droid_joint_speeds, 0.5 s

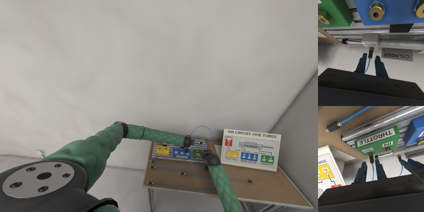R joints 14 12 -33 97 -1 -56 24, 810 -17 101, 74 19 -64, -26 97 -1, 24. L joints 53 36 -86 92 8 -57 84, 874 148 99, 75 2 -67, -4 100 -1, 24. Torso joints 928. Base. Camera 143 48 906, 73 43 -53, 50 -86 0

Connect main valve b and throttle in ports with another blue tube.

[0.17, 0.38, -0.18, 0.19, 0.53, -0.35, -0.54, 0.78, 0.21, 0.12, -0.17, 0.30, 0.57, -0.16, -0.55, 0.78, 0.001, 0.000, 0.000, 0.000]
